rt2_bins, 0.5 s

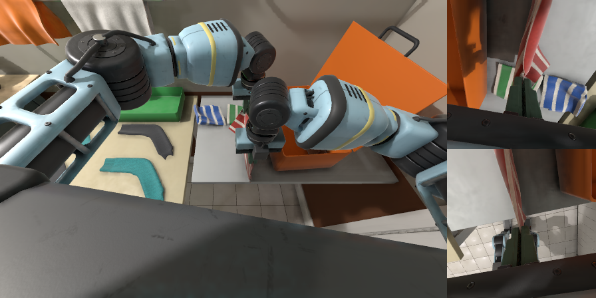R 406 -41 916, 1 -2 -100, 18 -98 2, 2. L 612 -5 919, 13 1 -99, -18 98 -1, 2. Base. Head 9 57. Camera 178 11 1308, 53 9 -84, 16 -99 0

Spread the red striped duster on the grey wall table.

0 132 105 133 115 125 128 255 132 104 134 116 122 128 255 128 128 128 128 128
